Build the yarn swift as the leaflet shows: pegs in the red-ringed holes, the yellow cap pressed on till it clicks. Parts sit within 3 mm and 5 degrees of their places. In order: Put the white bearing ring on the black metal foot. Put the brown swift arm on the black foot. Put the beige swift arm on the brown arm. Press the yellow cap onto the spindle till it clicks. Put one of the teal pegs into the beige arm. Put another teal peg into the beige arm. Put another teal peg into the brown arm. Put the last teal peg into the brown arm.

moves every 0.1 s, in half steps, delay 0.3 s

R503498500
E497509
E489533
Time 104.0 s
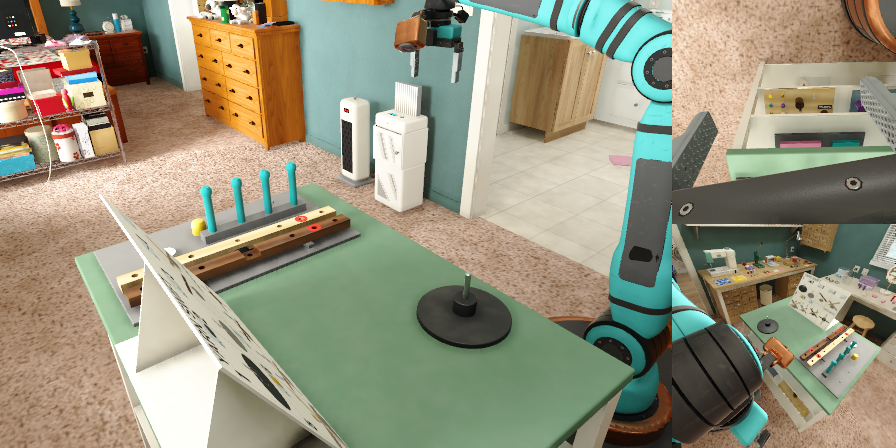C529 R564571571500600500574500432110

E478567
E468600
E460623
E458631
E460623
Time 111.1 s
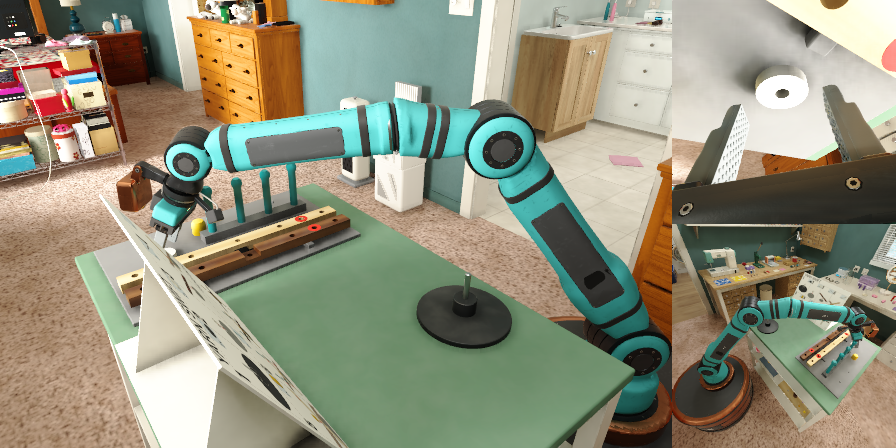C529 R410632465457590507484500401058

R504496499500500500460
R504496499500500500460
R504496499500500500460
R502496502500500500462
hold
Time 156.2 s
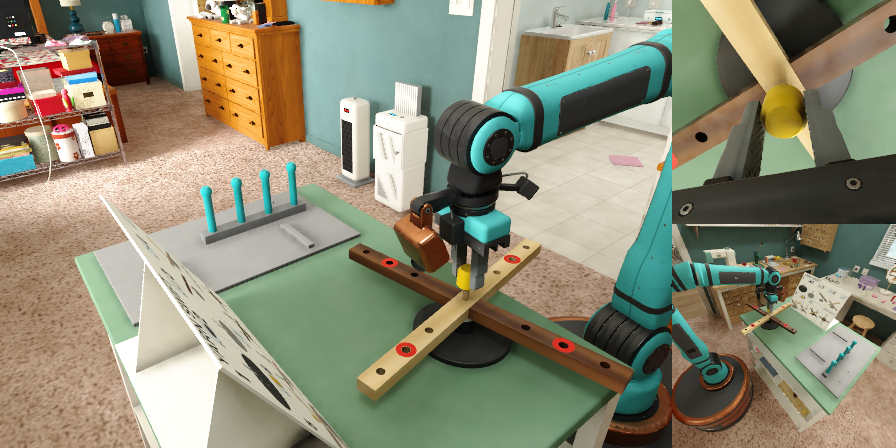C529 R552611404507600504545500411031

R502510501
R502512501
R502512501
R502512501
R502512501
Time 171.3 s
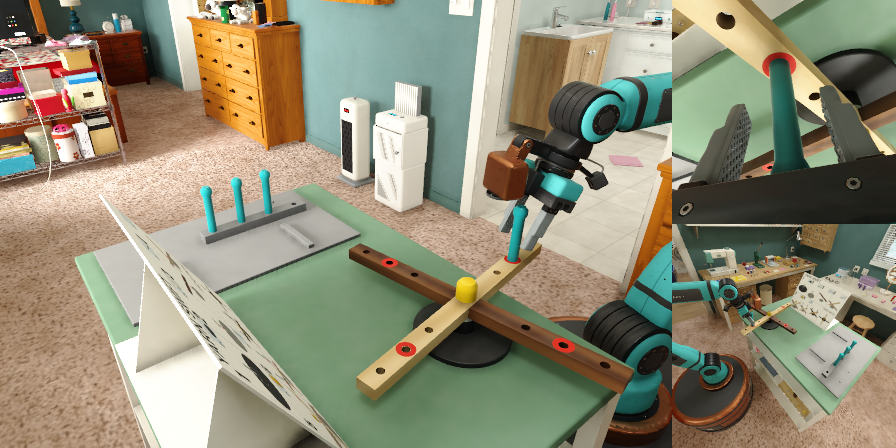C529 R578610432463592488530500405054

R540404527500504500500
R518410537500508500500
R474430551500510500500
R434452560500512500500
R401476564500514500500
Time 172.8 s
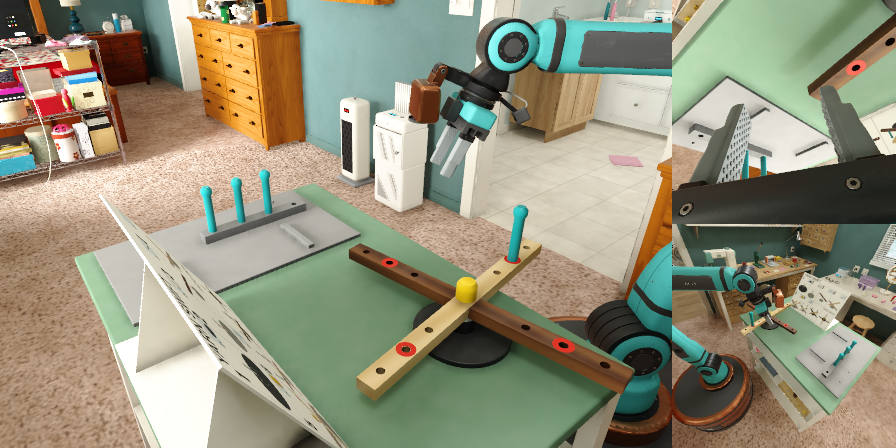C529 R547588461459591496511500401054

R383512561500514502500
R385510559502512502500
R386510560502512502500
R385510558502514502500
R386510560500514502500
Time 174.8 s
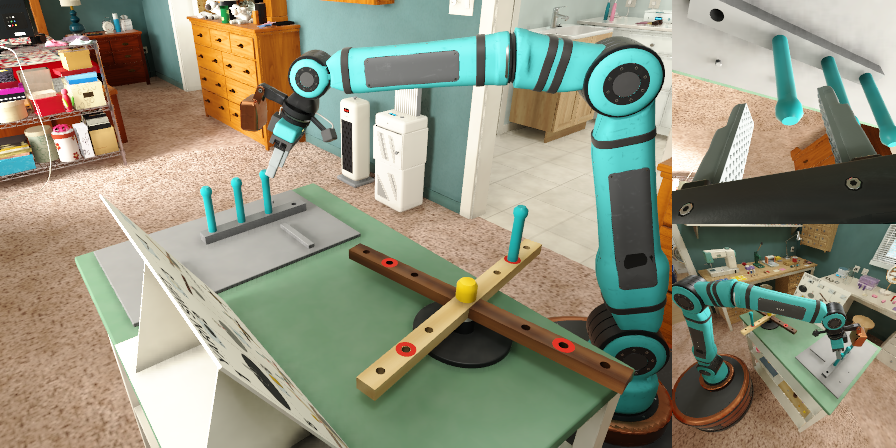C529 R466604502458590510478500402051

R506494499
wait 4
R494518501
R484540503
R475564506
R471572506
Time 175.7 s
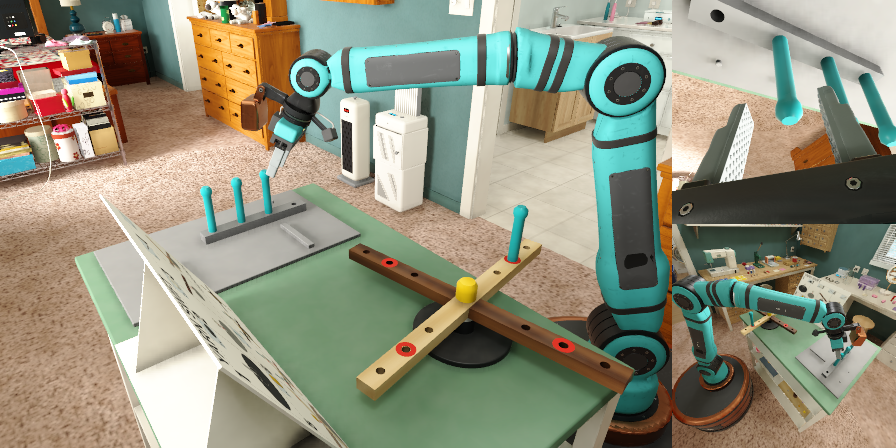C529 R466603502458590510478500402051

R477564505
R483550506
R491526504
hold
hold
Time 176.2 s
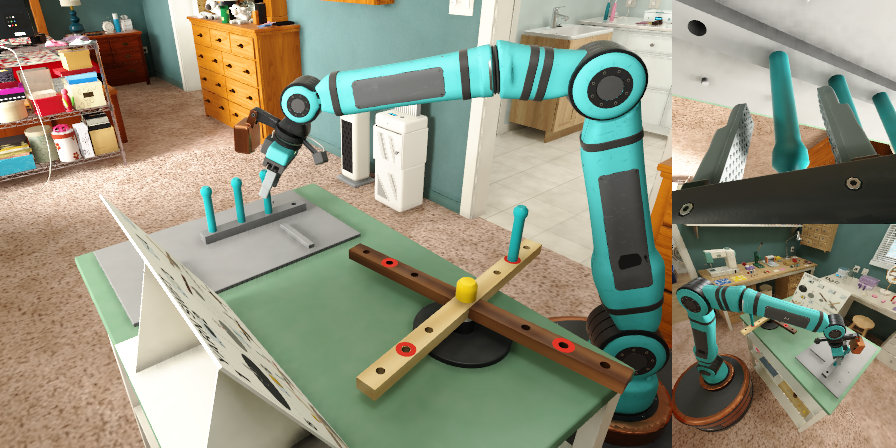C529 R460618503458590510478500402051

R502498500500500500460
R502498500500500500460
R502498500500500500462
hold
hold
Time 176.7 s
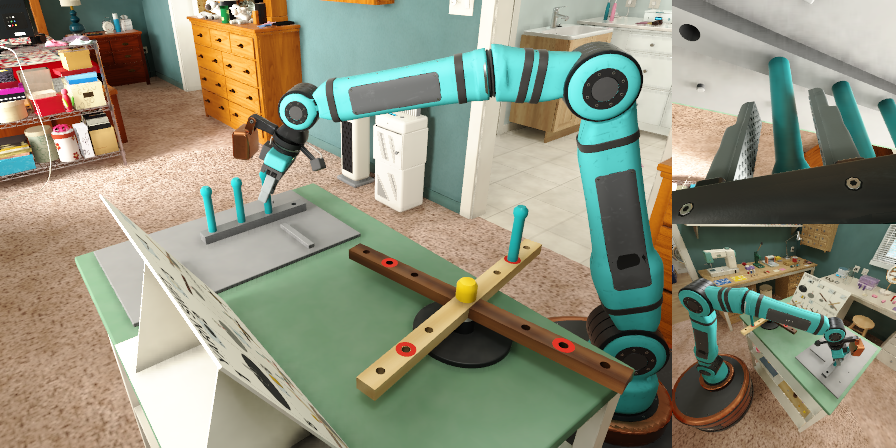C529 R459620504458590510478500402027

hold
R504478499
R504460499
R504442499
R507438494
R518442469500494500500
R534450439500488500500
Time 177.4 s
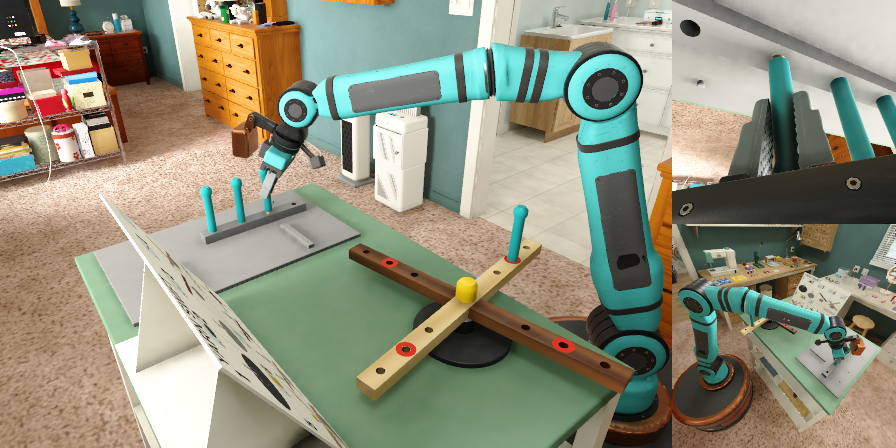C529 R459618503458590510478500402017

R548462408500484502500
R559474391498482500500
R564482382498480500500
R565486380498478500500
R564488379500478500500
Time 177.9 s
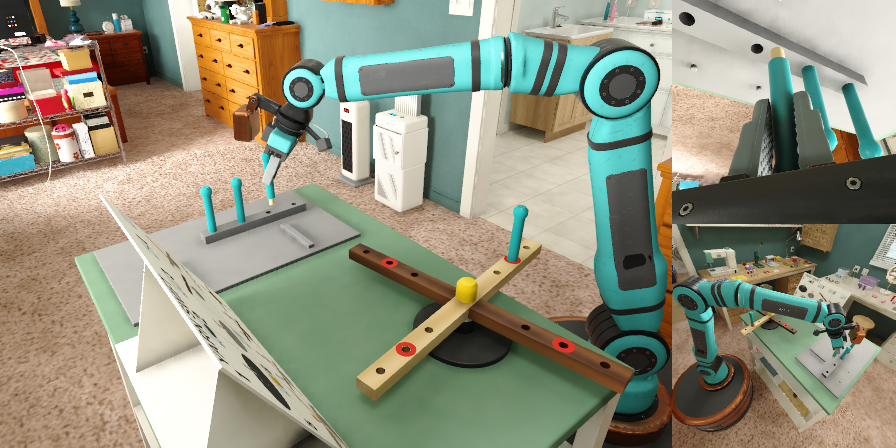C529 R465606492457590507485501401017

R564486377500478500500
R566486378500478498500
R566486378498478498500
R566486378498480498500
R564486378498480500500
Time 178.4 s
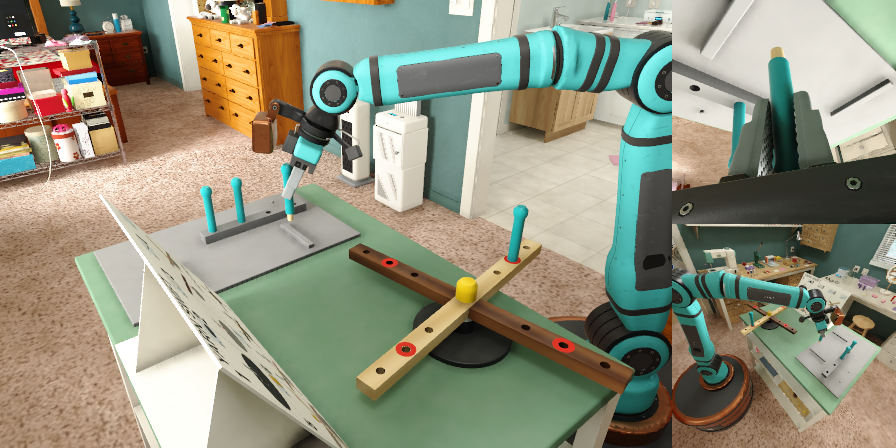C529 R477604468456590501500501400017

R566486378498478500500
R565486379498478500500
R566486379498478500500
R565486378500478500500
R565486377500478500500
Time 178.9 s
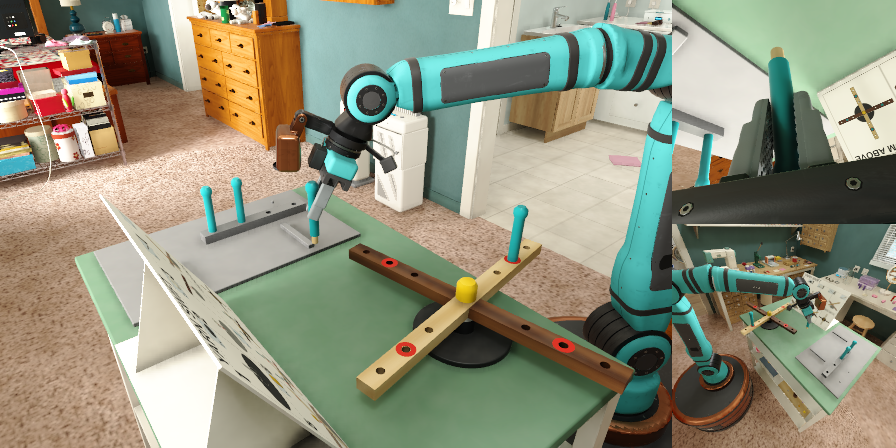C529 R491601441457590494516501401017

R566486377498478499500
R566486378498480499500
R565486376498480499500
R565488377498478499500
R565488377498478499500
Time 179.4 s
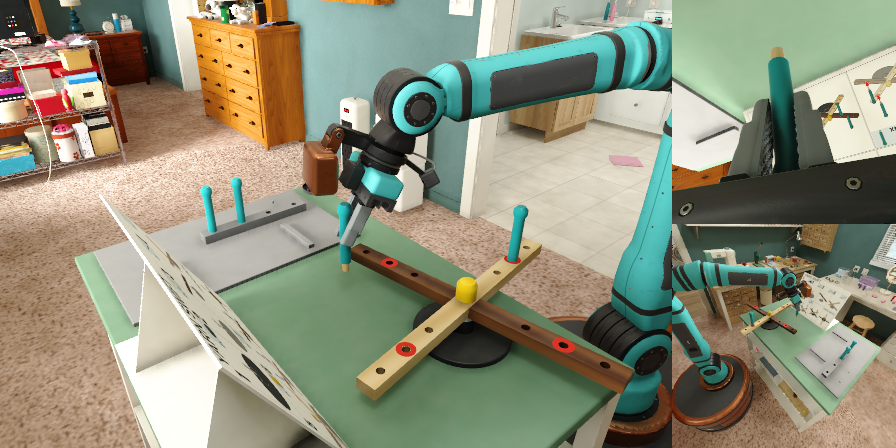C529 R505599414459590487532501405017

R563496383498478499500
R558508395498482499500
R542524425498486499500
R525534456
R509528484
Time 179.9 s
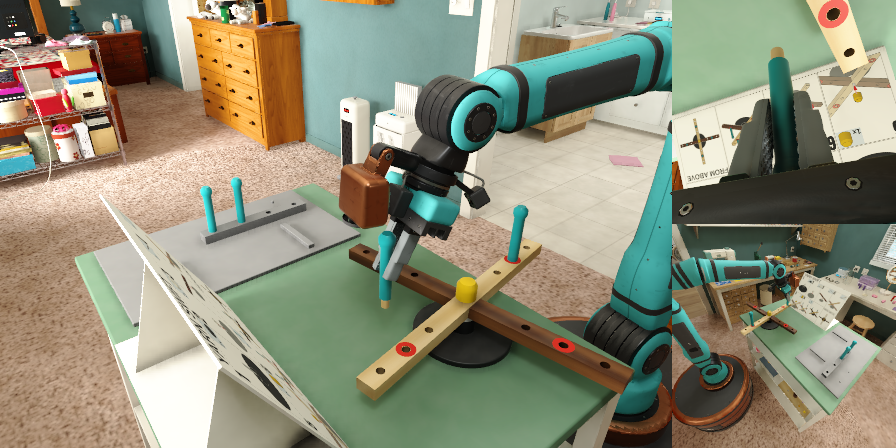C529 R520597384462590480548501412017

hold
hold
hold
hold
R503502499
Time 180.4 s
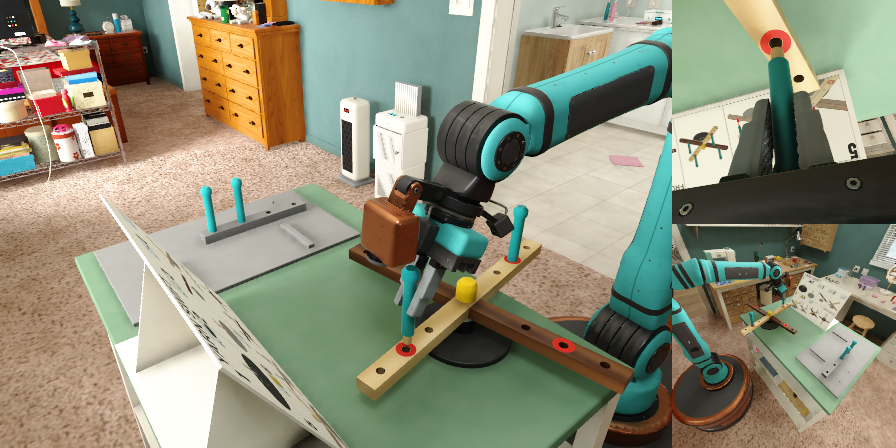C529 R524602376463590478552500414017

R500508500
R500510500
R500512500
R502512501
R502512501
R502510501
R502510501
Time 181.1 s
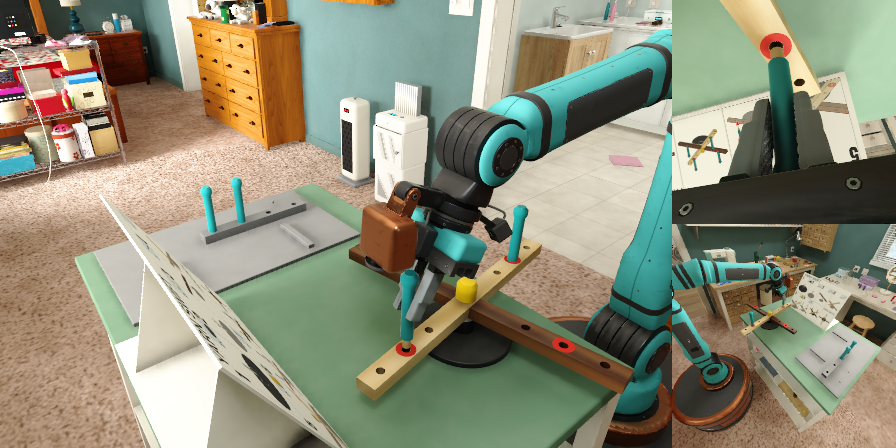C529 R524604376463590478552500414017

R502510501
R502512501
R502512501
R502512501
hold
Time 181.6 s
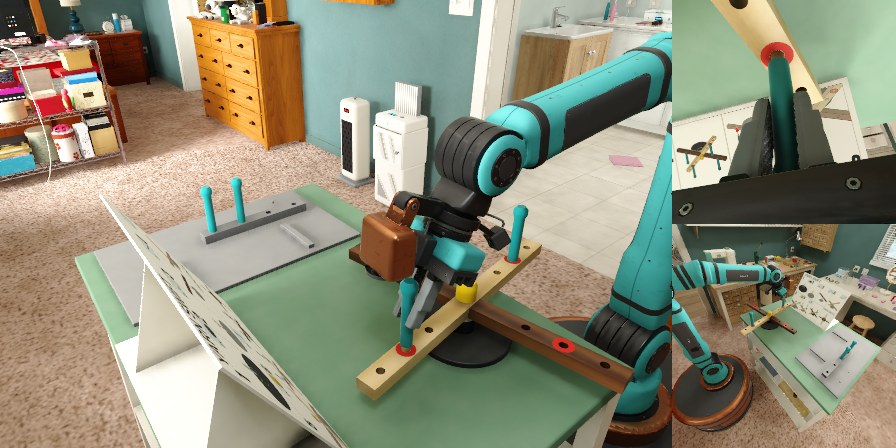C529 R524608376463590478552500414017

R503502499
hold
hold
hold
R502498501500500500537
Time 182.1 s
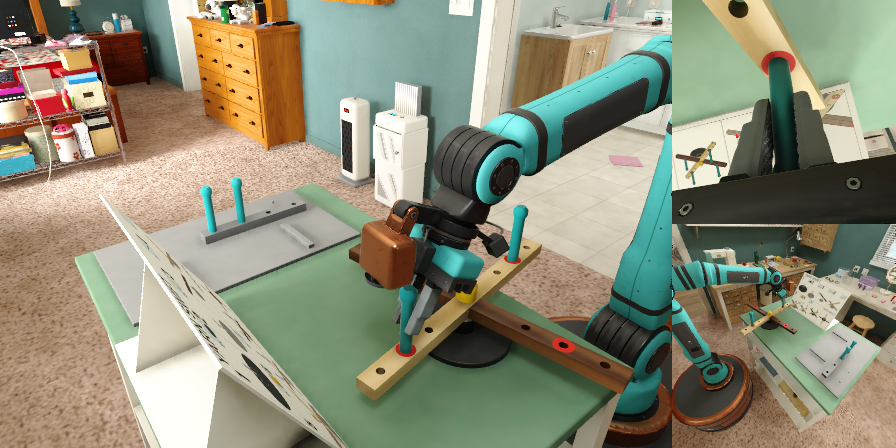C529 R524610376463590478552500414017

hold
hold
hold
hold
hold
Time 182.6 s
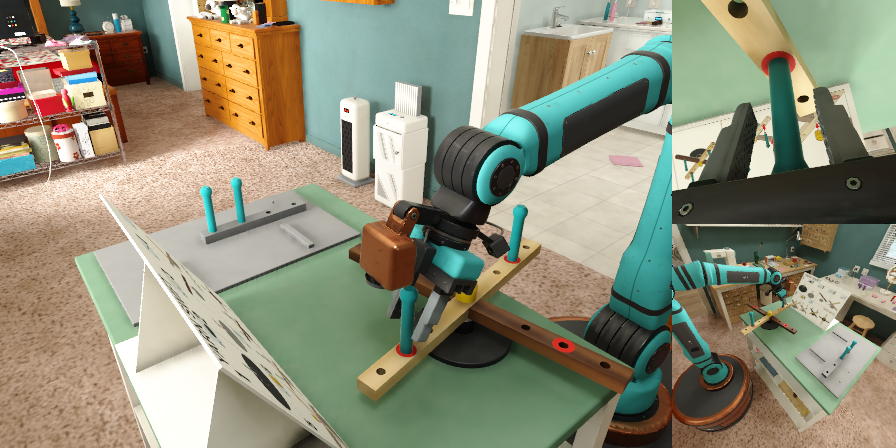C529 R524610376463590478552500414053

R512478507
R524456515
R539424524
R548406533500504500500
R537400551500510500500
R519406570500514500500
R487432591500516500500
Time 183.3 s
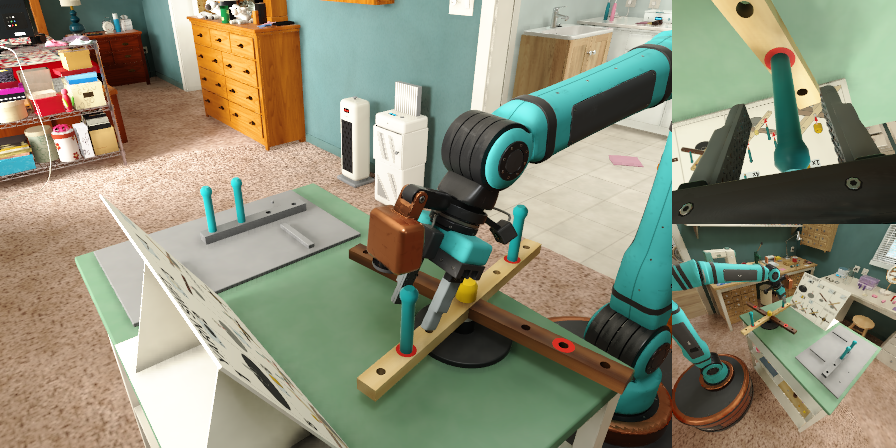C529 R528602379463590478552500414054

R458456607500518500500
R433482612501518498500
R424494612503520499500
R419506608502520501500
R416508608502520501500
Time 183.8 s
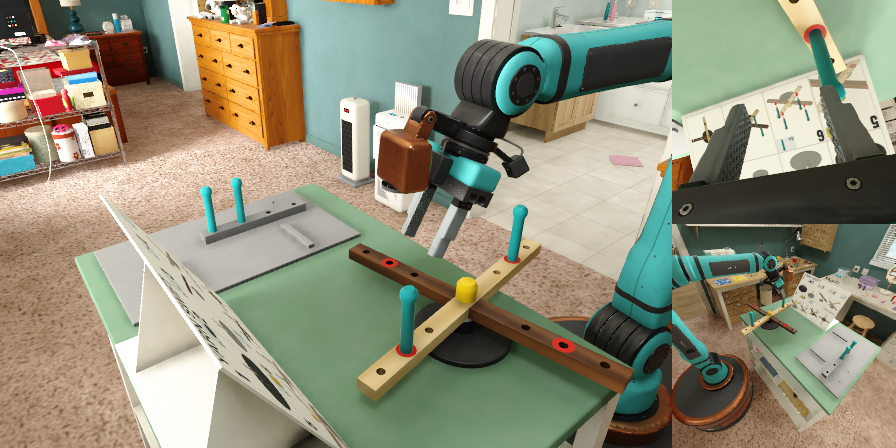C529 R527586397461590482542500409054

R414510609502518501500
R414512608502518501497
R416514608502520501497
R416512607502520501500
R415512607500520500500
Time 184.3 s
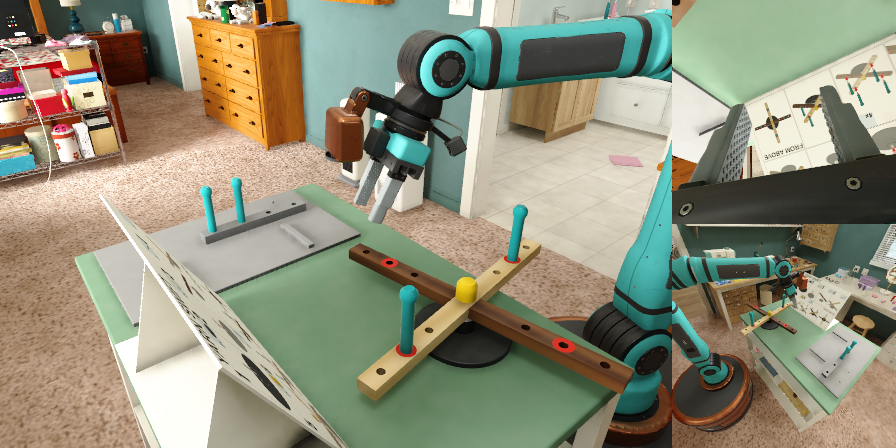C529 R511587418460591487530500404054

R415512606500518502500
R417512606502518502500
R416510608502520502500
R415512606502520500500
R417512606502520500500
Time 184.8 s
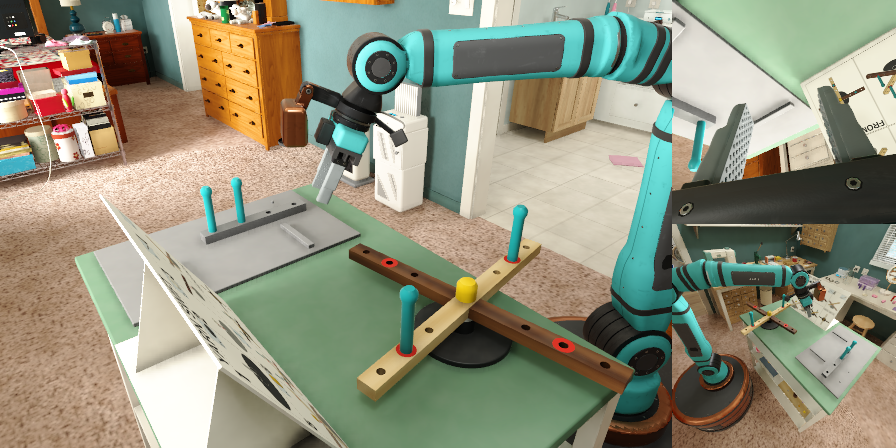C529 R490590444458591493514499401051

R416512606502518500500
R418510607502518502500
R417512607500518502500
R417514605500520502500
R422524599500518500500
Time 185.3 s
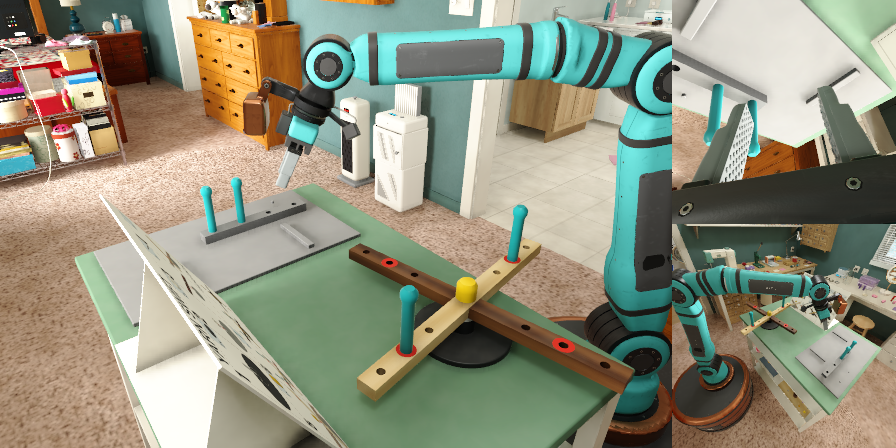C529 R473592465458591499501500400051

R432532587502516500500
R456540559502512502500
R478540533
R495528511
hold
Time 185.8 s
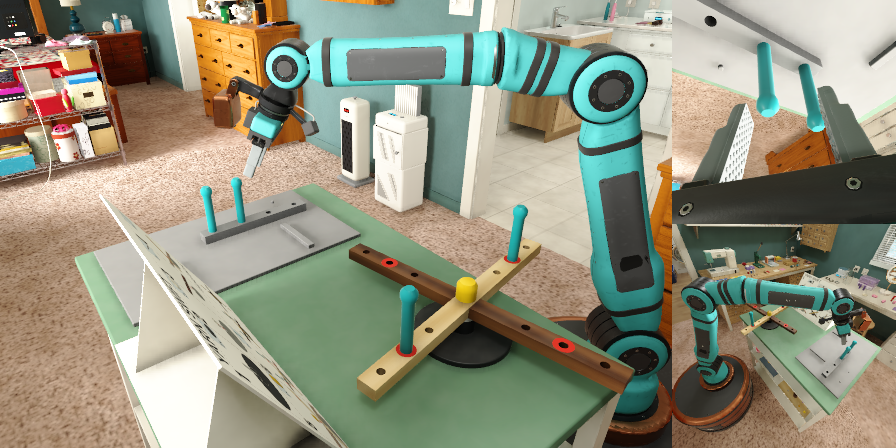C529 R455597488459591505488499401051

R502502500500500500500
hold
hold
R494516501
R486540502
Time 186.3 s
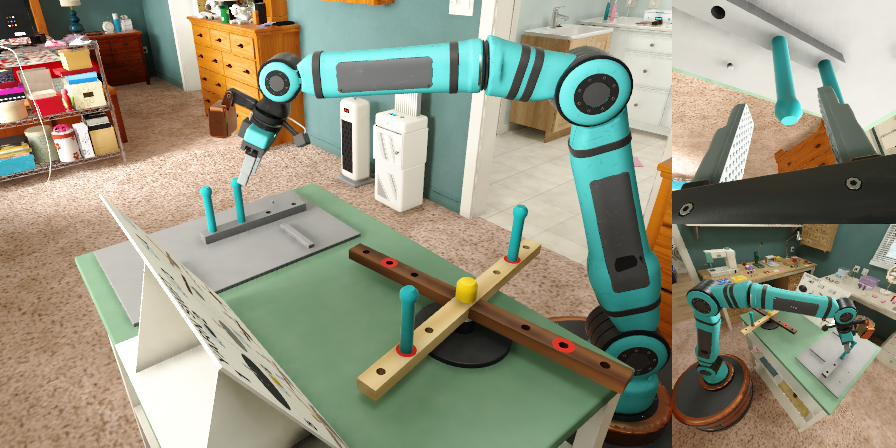C529 R452603492458591507484500401051

R476564504
R473572506
R475564506
R481548505
R490526502
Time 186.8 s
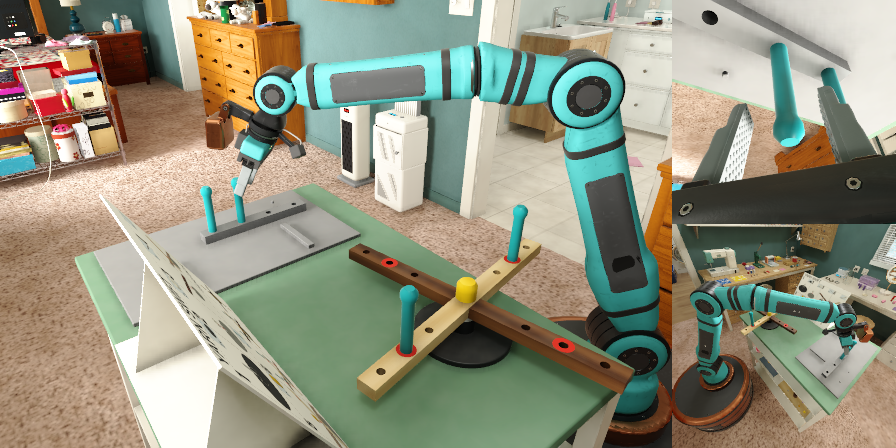C529 R449611492459591506485500401051

hold
hold
R504496499500500500460
R504498499500500500460
R502498500500500500462
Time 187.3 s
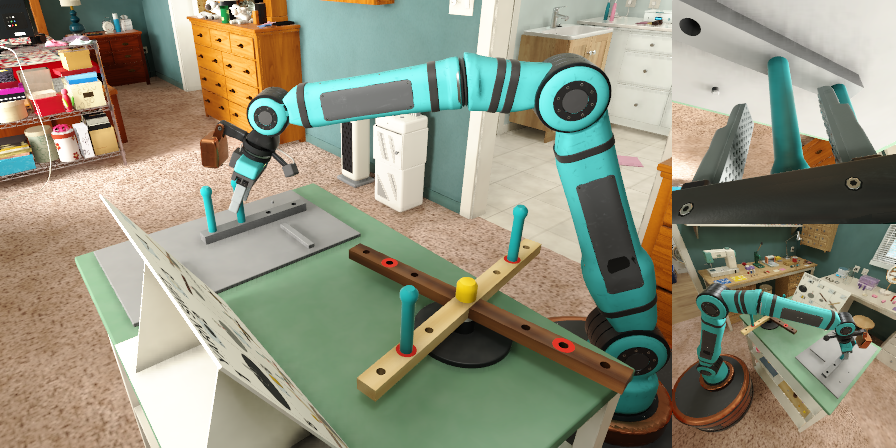C529 R445620493458591506485500401051

hold
hold
hold
R504478501
R504460499
R504440499
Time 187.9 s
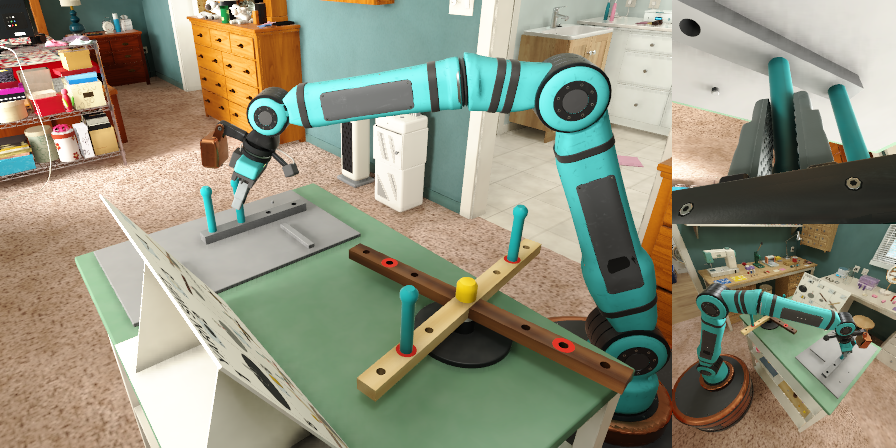C529 R445620493459591506485500401017

R509436495
R531440477500494500500
R555446453500488500500
R583458429500484500500
R597468417500482500500
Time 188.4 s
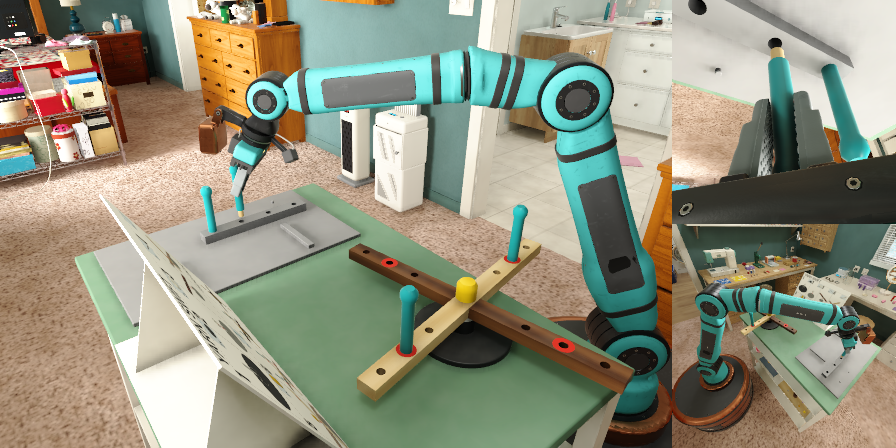C529 R446611492459591506485500401017

R604478411500480500500
R606480410500480500500
R607480410500480500500
R607480409498478498500
R608480410498478498500
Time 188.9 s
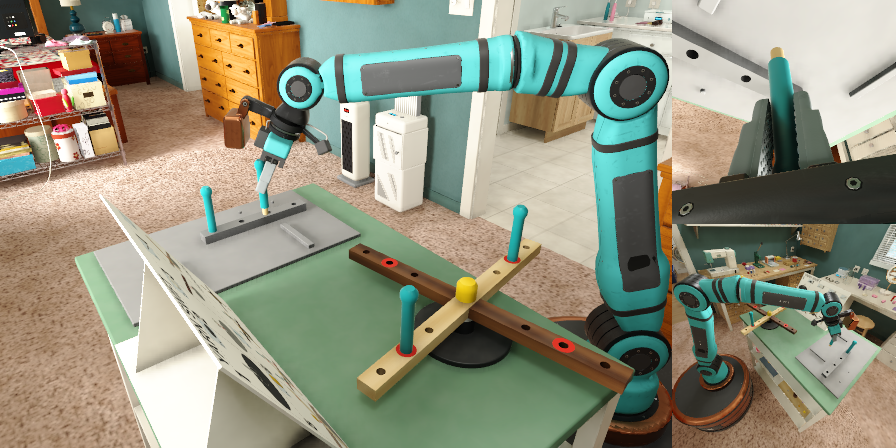C529 R466603474458591501499501400017

R607480410498478498500
R609480410498480500500
R608480409498480500500
R607480409500480500500
R606480410500480500500
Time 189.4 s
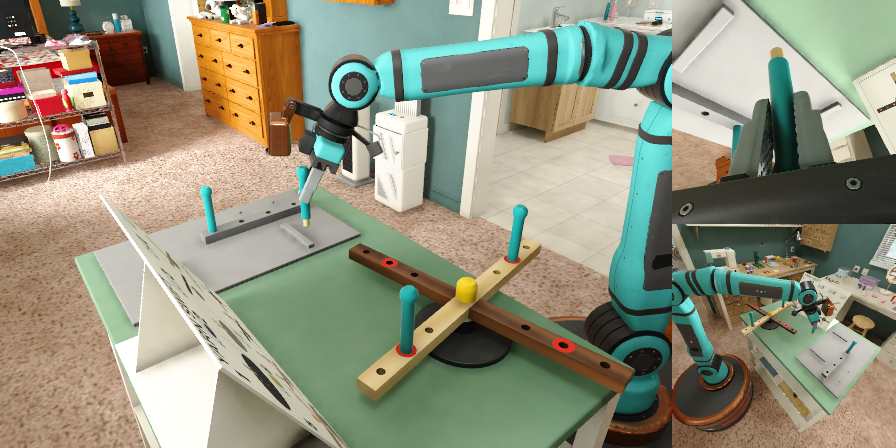C529 R487600456458591495514501401017

R605480410500478500500
R607478409498478500500
R607480408499478498500
R607480409499480497500
R607480409498480499500
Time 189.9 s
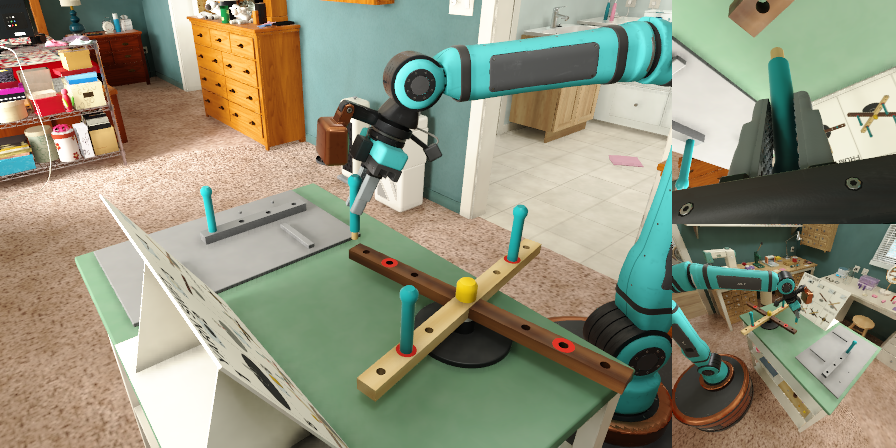C529 R513595434459590488531501405017

R609480409498480499500
R608478409498478499500
R607480408498478499500
R606480410498478499500
R606480410498478499500
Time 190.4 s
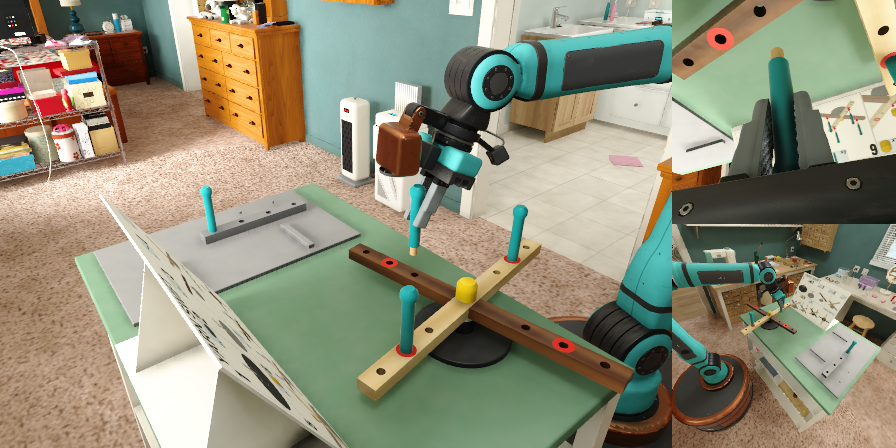C529 R537592414462591482545501411017

R607482410499480497500
R607488409499480497500
R606500408498480499500
R605512413498478499500
R593538422498478499500
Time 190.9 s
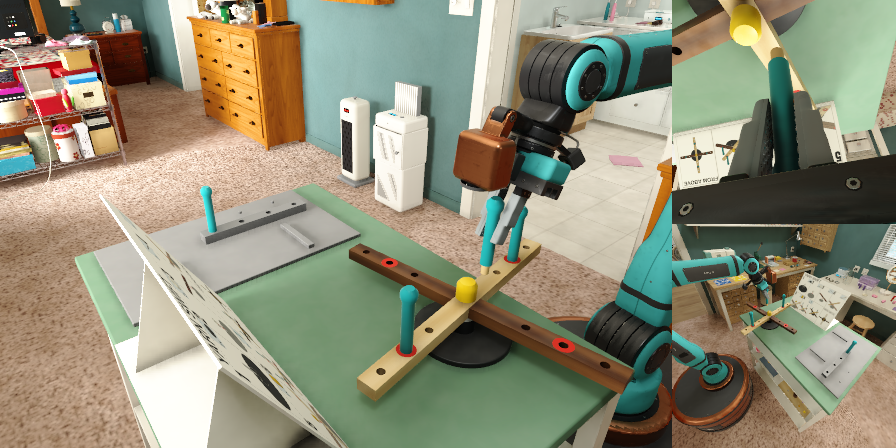C529 R560588394465591476558501419017

R575560437498480499500
R547568459497486497500
R525560479
R508538494
hold
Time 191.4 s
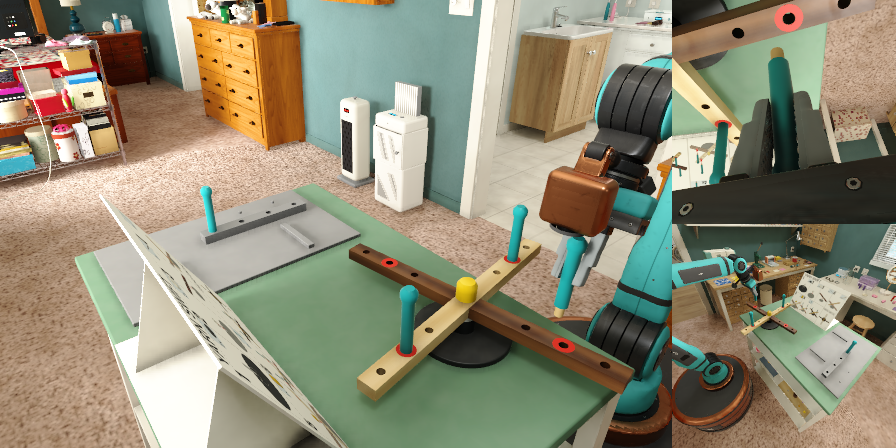C529 R578596378469591472569501428017

hold
hold
hold
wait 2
R499498501
hold
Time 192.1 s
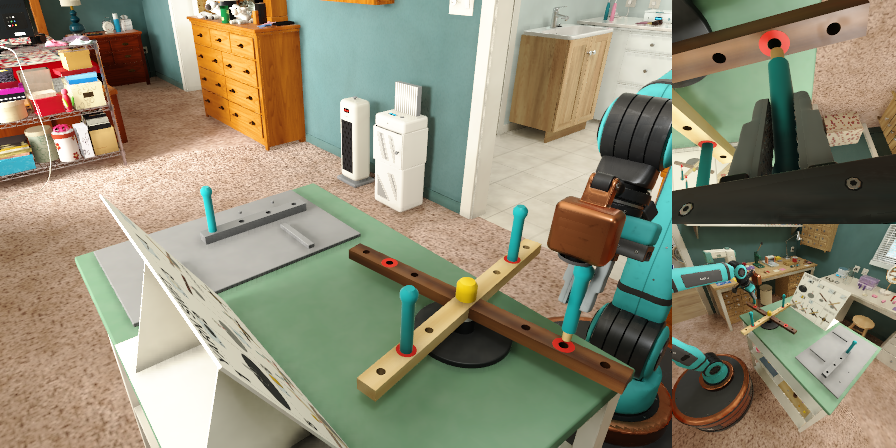C529 R579602377471591470571500429017

hold
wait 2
R503500503
R503506503501500501500
R503510503
R503512503
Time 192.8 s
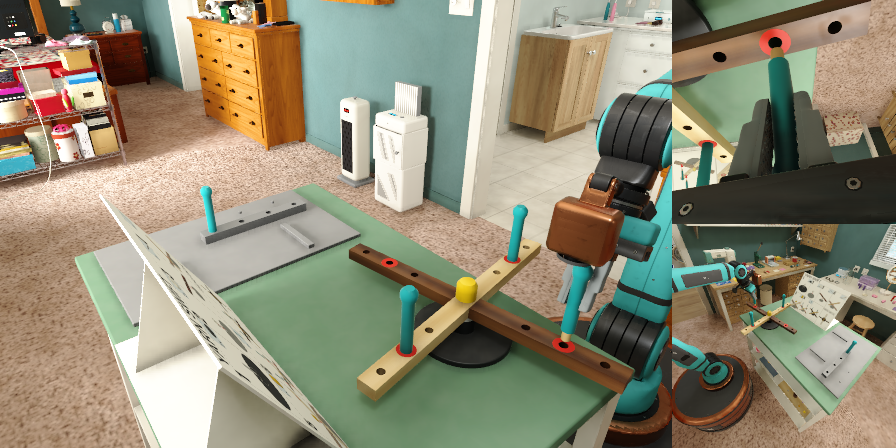C529 R579602377470591470571500429017

R503512503
R503512503
R501512501
R500512503
R500512503
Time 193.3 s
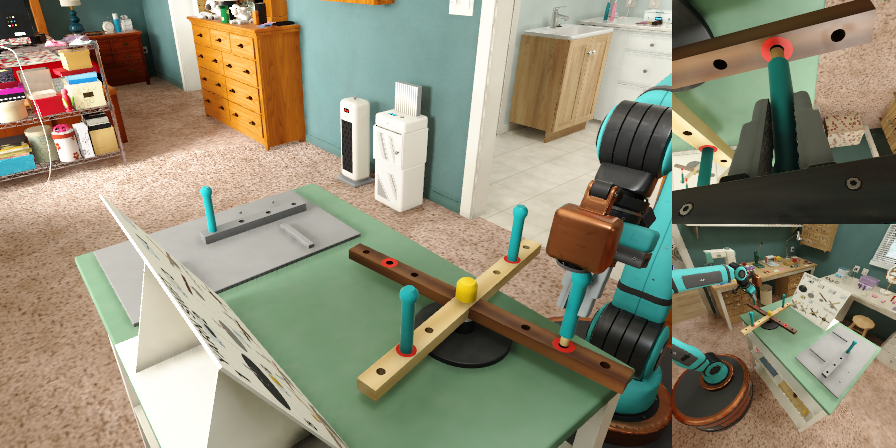C529 R579605377470591471571501429017

R501512501
R501512501
R501512501
hold
hold
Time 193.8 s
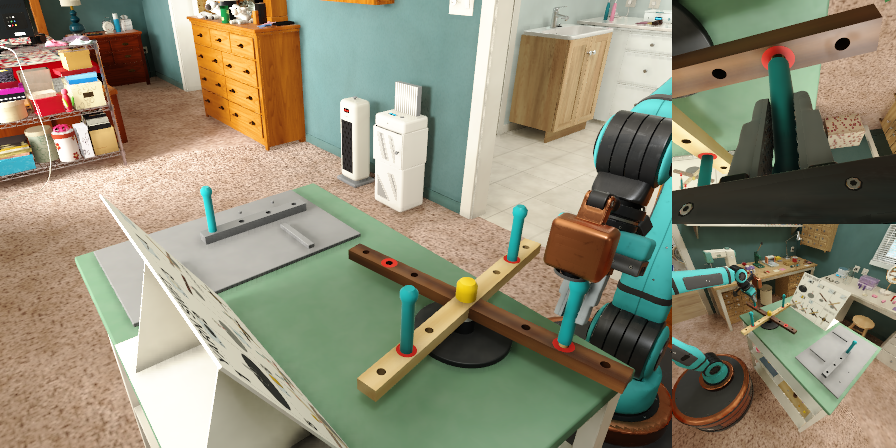C529 R579609377470591471571501429017

R501500501
hold
hold
hold
R501498501500500500537
hold
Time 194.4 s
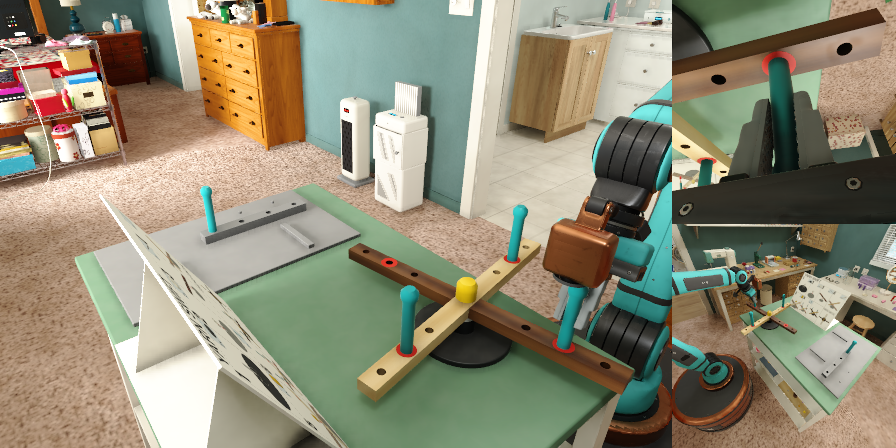C529 R579610377470591471571501429017

hold
hold
hold
hold
hold
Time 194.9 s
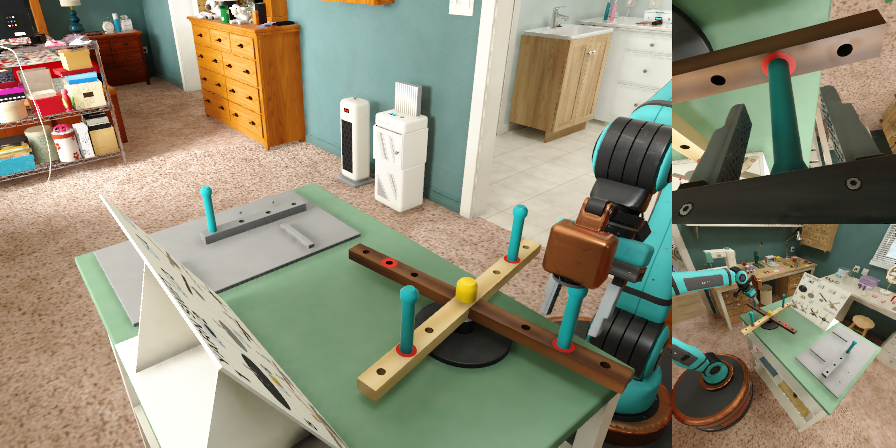C529 R579610377470591471571501429054

hold
R510478510
R520454520
R534422534500502500500
R538402544500504500500
R523398559500508500500
R494408572500514500500
R452432582500518500500
R420456584500518500500
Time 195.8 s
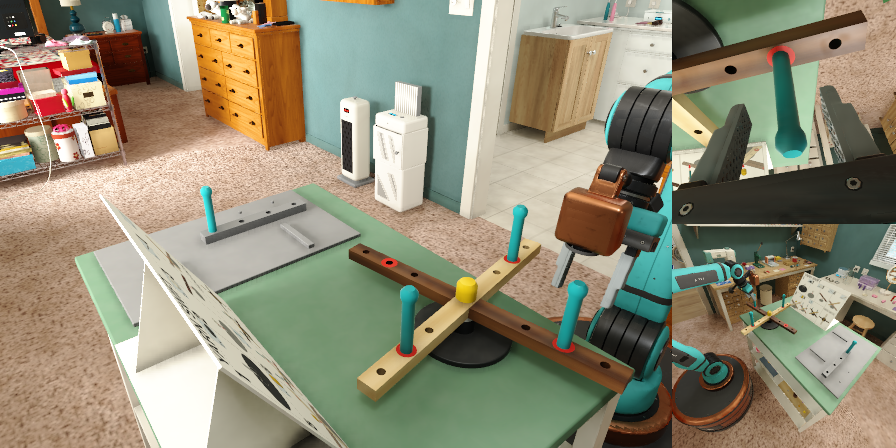C529 R584597383470591471570501428054

R395480581500520500500
R386496580502520501500
R380504577502520501500
R380508576502520501500
R379510575501520503500
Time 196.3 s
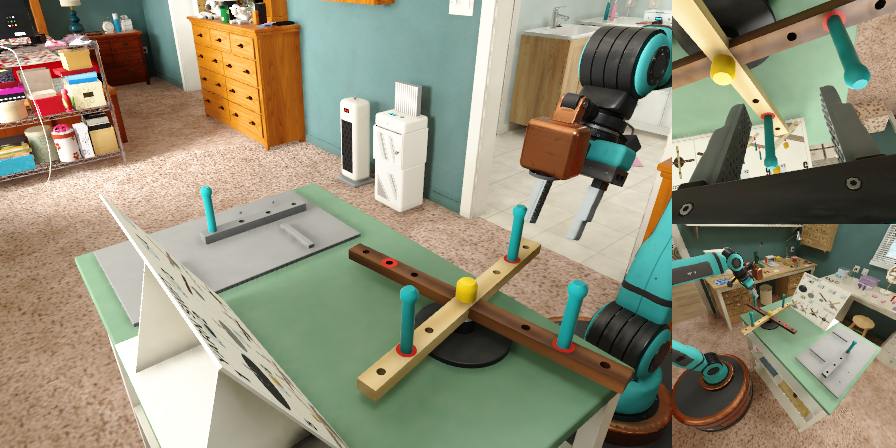C529 R571585400467591475560500420054

R379510574501520503500
R379510577501520503500
R379510577502520501500
R380510575502520501500
R379510575502520501497
